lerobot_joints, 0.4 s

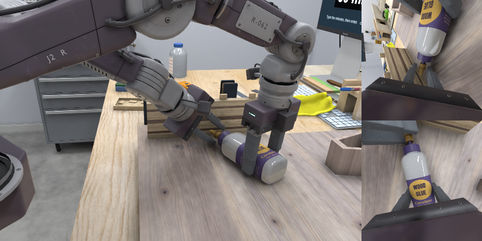R joints 29 61 51 4 69 -102, 517 -416 90, 2 7 -100, 95 -32 0, 61. L joints -54 73 46 -57 35 -13, 561 -277 97, 73 -17 -66, -63 22 -75, 32. Torso joints 720. Camera -14 -595 438, 73 54 -43, 60 -80 2
{"right_j1.pos": 28.6, "right_j2.pos": 61.1, "right_j3.pos": 51.0, "right_j4.pos": 4.3, "right_j5.pos": 68.7, "right_j6.pos": -101.7, "right_grip.pos": 55, "left_j1.pos": -53.5, "left_j2.pos": 72.5, "left_j3.pos": 45.8, "left_j4.pos": -57.3, "left_j5.pos": 35.1, "left_j6.pos": -12.6, "left_grip.pos": 29, "t1.pos": 719.9}

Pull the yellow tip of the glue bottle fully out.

{"right_j1.pos": 28.5, "right_j2.pos": 61.2, "right_j3.pos": 50.5, "right_j4.pos": 4.1, "right_j5.pos": 69.1, "right_j6.pos": -101.6, "right_grip.pos": 68, "left_j1.pos": -56.7, "left_j2.pos": 61.7, "left_j3.pos": 61.9, "left_j4.pos": -64.1, "left_j5.pos": 35.0, "left_j6.pos": -2.3, "left_grip.pos": 29, "t1.pos": 719.9}
